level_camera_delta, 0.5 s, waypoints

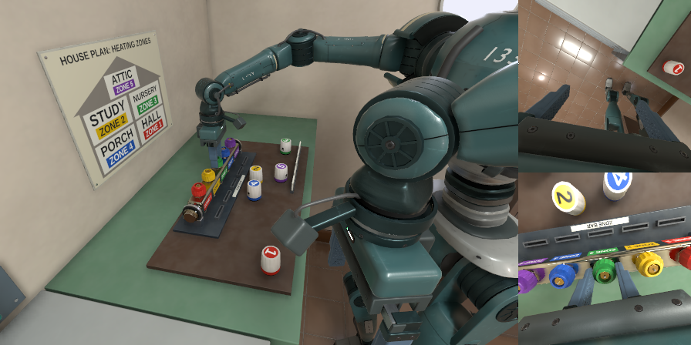R -129 414 708, 0 100 0, -13 0 -99, 35. L 106 285 175, 0 100 0, -7 0 100, 110. Base. Camera 520, 0 54 84, 100 0 0

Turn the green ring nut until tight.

R500500499500630500465 L500500500 B500500500
